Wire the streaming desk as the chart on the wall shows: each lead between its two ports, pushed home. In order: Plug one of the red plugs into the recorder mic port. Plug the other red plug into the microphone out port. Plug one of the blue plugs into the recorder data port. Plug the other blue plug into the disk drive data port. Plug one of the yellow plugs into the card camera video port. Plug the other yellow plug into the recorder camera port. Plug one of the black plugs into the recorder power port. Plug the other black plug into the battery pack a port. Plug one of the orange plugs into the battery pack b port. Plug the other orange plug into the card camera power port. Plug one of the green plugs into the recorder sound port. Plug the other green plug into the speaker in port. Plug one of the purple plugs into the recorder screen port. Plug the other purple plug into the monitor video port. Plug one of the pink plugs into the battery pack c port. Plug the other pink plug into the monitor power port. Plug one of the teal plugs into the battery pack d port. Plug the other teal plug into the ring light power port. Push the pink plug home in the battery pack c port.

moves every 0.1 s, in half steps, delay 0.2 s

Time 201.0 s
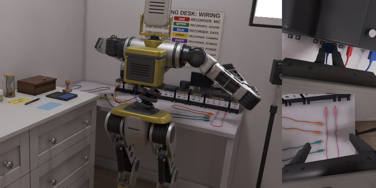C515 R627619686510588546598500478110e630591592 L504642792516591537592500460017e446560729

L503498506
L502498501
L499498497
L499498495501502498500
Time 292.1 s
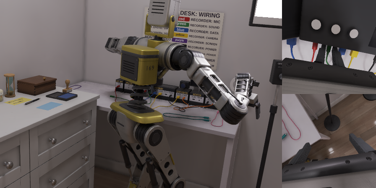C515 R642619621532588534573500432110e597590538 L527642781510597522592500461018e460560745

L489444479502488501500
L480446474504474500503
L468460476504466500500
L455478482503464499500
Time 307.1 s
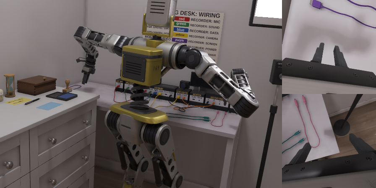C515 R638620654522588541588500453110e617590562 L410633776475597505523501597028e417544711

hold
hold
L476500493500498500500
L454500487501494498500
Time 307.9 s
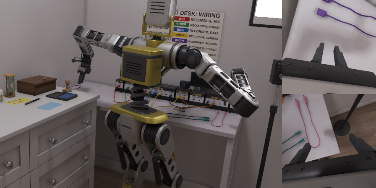C515 R639619654522588542588500453110e617590562 L403633774476597504516500599028e417543710

L481500496505464496500
L484500495505464496500
L484500495506464497500
L484500495506464497500
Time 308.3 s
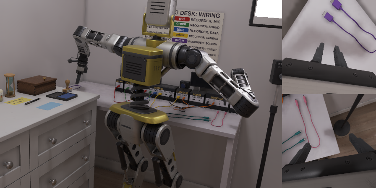C515 R639620654522588542588500453110e617590562 L399633773479598501488496599028e417544710

L482500494505464499500
L484502495505464499500
L486502496506462497500
L483500497507464500500
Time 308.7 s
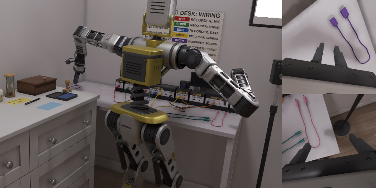C515 R639620654522588542588500453110e617590562 L395633772481598500461492592028e417544710

L483500497507464500500
L484500495507464500500
L484502495507464500500
L481500496506464501500
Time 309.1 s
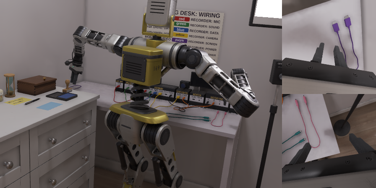C515 R639620654522588542588500453110e617590562 L392634771482598500437489577028e417544710

L482502494506464501500
L482502494506464501500
L481502496506464501500
L480502495505466503500
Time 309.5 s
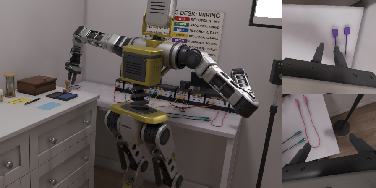C515 R639620654522588542588500453110e617590562 L388634770482598500419485556028e417544711

L470506492505474503500
L461510491503482502500
L466516491
L478518494
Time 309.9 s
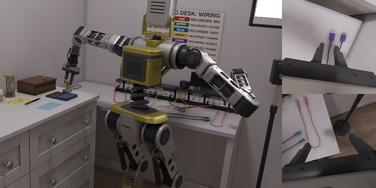C515 R639620654522588542588500453110e617590562 L383635769480598499408481534028e418545711

L490510497
hold
L498500499
hold
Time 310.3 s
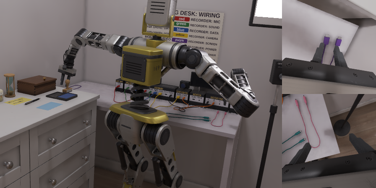C515 R639620654522588542588500453110e617590562 L378638768480598499407481530028e418548713

L500504500
L500522500
L498544499
L498550499502500501500
L500542500
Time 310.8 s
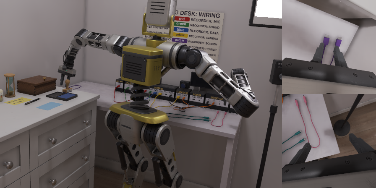C515 R639620654522588542588500453110e617590562 L378639767480598499407481530028e419549714

L500530500
L499522502
L500516500
L500512500
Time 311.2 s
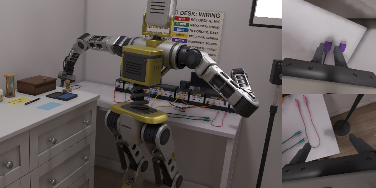C515 R639620654522588542588500453110e617590562 L377649767479598500407480530028e422555717

hold
hold
L500500500500500500471
hold
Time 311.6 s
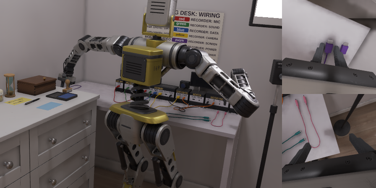C515 R639620654522588542588500453110e617590562 L377651767479598500407480530028e423557718

hold
hold
hold
hold
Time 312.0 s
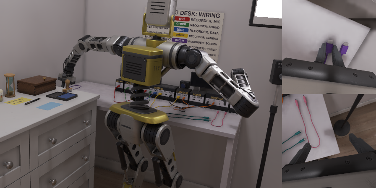C515 R639620654522588542588500453110e617590562 L377651767479598500407480530018e423557718

L500472500500502500500
L503442499500506500500
L520434498498518499500
L541444497498530499500
L562462497498536499500e479450457
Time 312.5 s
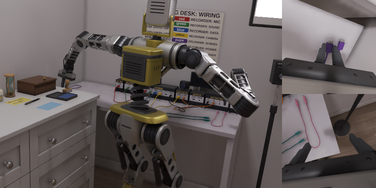C515 R639620654522588542588500453110e617590562 L378643767479598500408480534018e420552715

L574478497498538499500e484466465
L578488497498538499500
L576492496498538499500
L575496495498538499500
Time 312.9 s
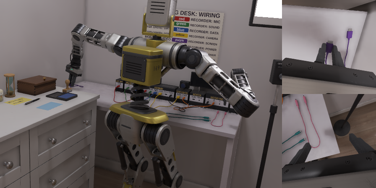C515 R639620654522588542588500453110e617590562 L392636767480598505421481558018e415541707

L574496497500536500500
L572496496500536500500
L570496495498536499500
L568498496498538499500
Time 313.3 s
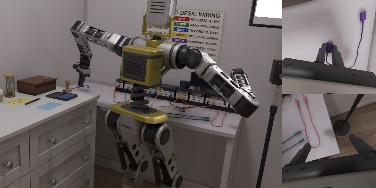C515 R639620654522588541588500453110e617590562 L408634766482598510440481578018e415537704

L567498498498538499500
L568496496500536500500
L566498495500536500500
L565498497498538499500
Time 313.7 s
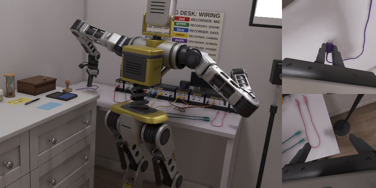C515 R639620654522588542588500453110e617590562 L423634765485598514465482592018e415535703

L565498497497538501500
L565498497499536502500
L565500497500536500500
L565500497500538500500
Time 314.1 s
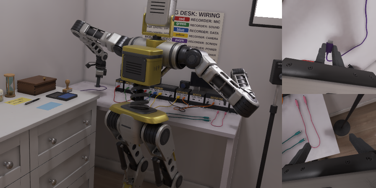C515 R639620654522588542588500453110e617590562 L438633764489598517492483598018e415536704

L562500497500538500500
L562498497500536500500
L562498497500536500500
L563500495500538500500
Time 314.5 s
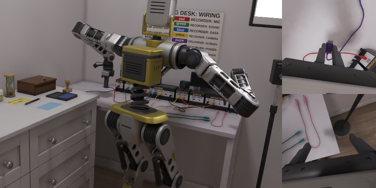C515 R639620654522588542588500453110e617590562 L452633763494598519520482596018e416538707

L565500497500538500500
L562500497499536502500
L564498498499536502500
L565500497500538500500
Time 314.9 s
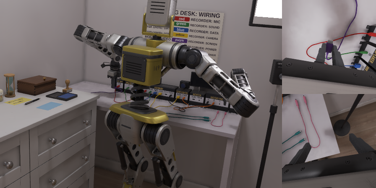C515 R639620654522588542588500453110e617590562 L466633762499598520547483587018e418542711

L565500497500538500500
L564500498500536500500
L564500498500536500500
L564500498500538500500
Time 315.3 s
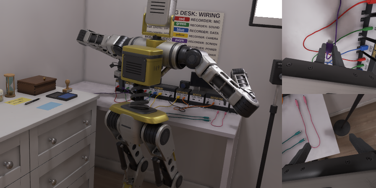C515 R639620654522588542588500453110e617590562 L480633762504598519569483570018e421548716

L565500497502538501500
L567502498502536501500
L567502498500536500500
L567502498500538500500
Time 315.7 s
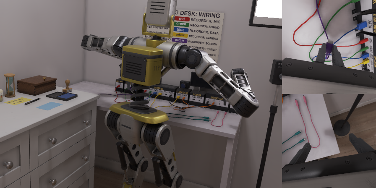C515 R639620654522588542588500453110e617590562 L494633761509598518587484547018e426556722

L568502499502538501500
L572502501502536501500e547532530
L572504501500536500500
L572504501500536500500
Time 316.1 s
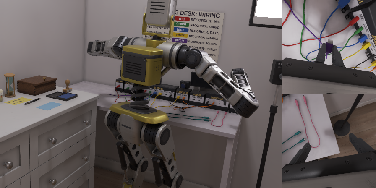C515 R639620654522588542588500453110e617590562 L509633761513598515596484521018e434565728

L574506500502538501500
L578506502502538501500
L579508505501536498500
L580512506501536498500
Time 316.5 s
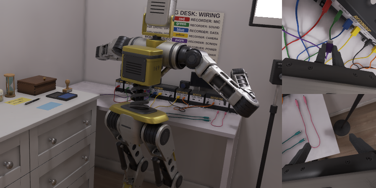C515 R639620654522588542588500453110e617590562 L525634761516598512599485493018e446572734

L581514508503536499500
L576518513502528501500
L565522515500518500500
L546522516501508498500
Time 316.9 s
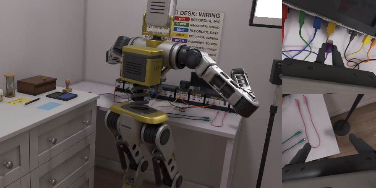C515 R639620654522588541588500453110e617590562 L543637762519598508593485466018e461578738

L526518515
L510512511
hold
hold
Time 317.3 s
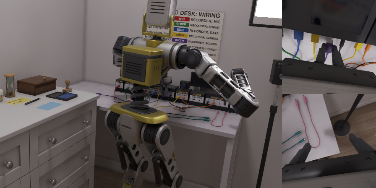C515 R639620654522588542588500453110e617590562 L552642766519598507591485461018e473581739

hold
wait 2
L499498502500500507500
L499498506502500513500
L500498507502502515500
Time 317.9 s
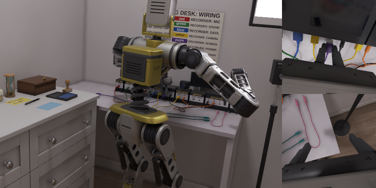C515 R639620654522588542588500453110e617590562 L552642766519598507591485461018e473581739

L502498508502502513500
L502498508500500507500
L503500506501500503500
L503500506
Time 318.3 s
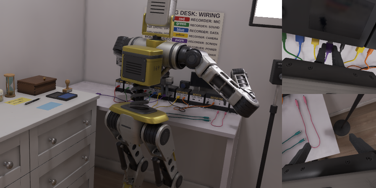C515 R639620654522588542588500453110e617590562 L552641767510599508592494460018e479580739

L504500509
L504500509
L506498510
hold
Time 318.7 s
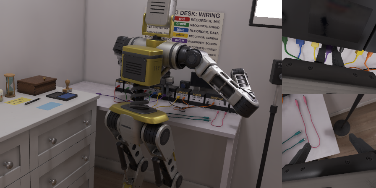C515 R639620654522588542588500453110e617590562 L552642769508599508592496460018e480580739

L503498506
hold
hold
L504498509
L505498512502500497500
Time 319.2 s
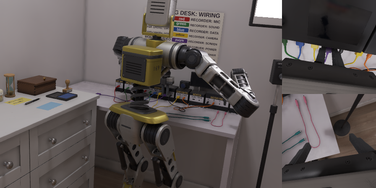C515 R639620654522588542588500453110e617590562 L553642769508599507592496460017e482580739

L505498515
L506498517
L508498518
L508498521
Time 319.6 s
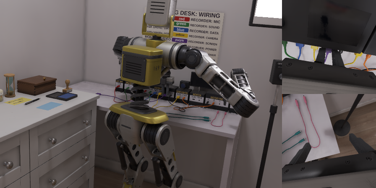C515 R638619653522588542588500453110e617590562 L553642770508599506592495460017e482580739

hold
hold
L502498508
L501498503e489494503
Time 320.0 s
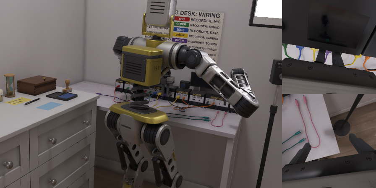C515 R638619653522588542588500453110e617590562 L553642771508600506592495460017e483580739

L499498497
L499498495
L497498494
hold
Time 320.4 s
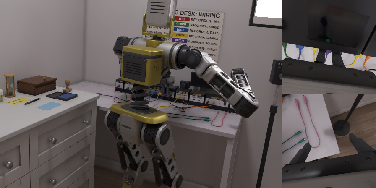C515 R639620654522588541588500453110e617590562 L553642771509599508592495460017e482579740

hold
L499498495497500501510
L497498494497500501508
hold
